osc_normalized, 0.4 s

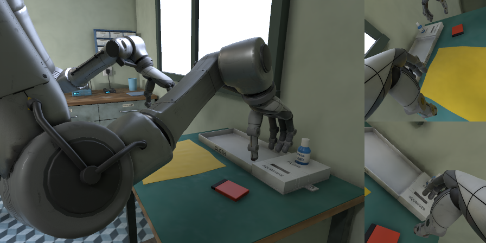R 628 -210 103, 1 1 -100, 99 16 1, 68, tips 12 9 134, 25 92 135, 6 93 135, -11 93 131. L 505 143 139, 0 0 -100, -73 69 0, 77, tips 11 -5 134, 25 -97 135, 6 -98 135, -11 -98 131. Base. Camera 226 -582 320, 43 86 -28, 90 -44 0

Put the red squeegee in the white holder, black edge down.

[-0.358, 0.008, -0.354, -0.015, 0.003, 0.148, -0.31, 0.000, 0.000, 0.000, 0.000, 0.000, 0.000, 0.000, 0.000, 0.000, 0.000, 0.000, 0.000, 0.000, 0.000, 0.000, 0.000, 0.000, 0.000, -0.48, 0.000, 0.000, 0.000, 0.000, 0.000, 0.000, 0.000, 0.000, 0.000, 0.000, 0.000, 0.000, 0.000, 0.000, 0.000]
